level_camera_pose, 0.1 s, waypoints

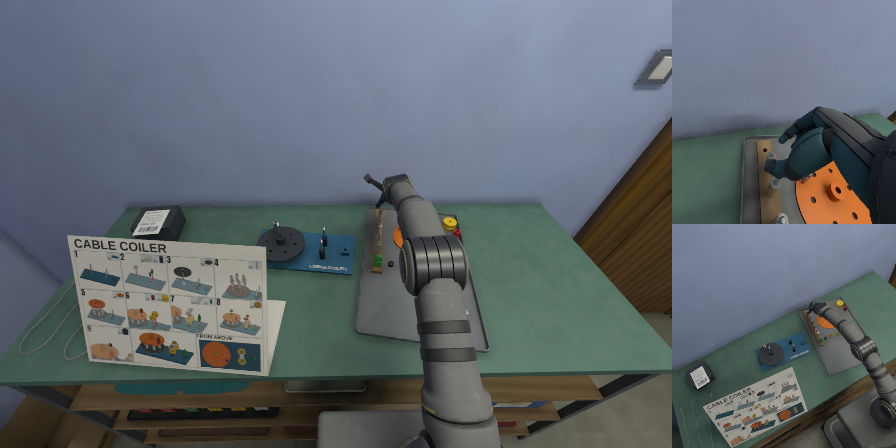R 151 564 720, -35 88 33, 68 0 73, 17, tips 13 19 104, 13 60 105, 5 36 62. Base. Camera 675, 0 68 74, 100 0 0
R538641430465588533568500573017t500500500i500500500m500500500 B500500500

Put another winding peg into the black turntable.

R541643430469589534574500567018
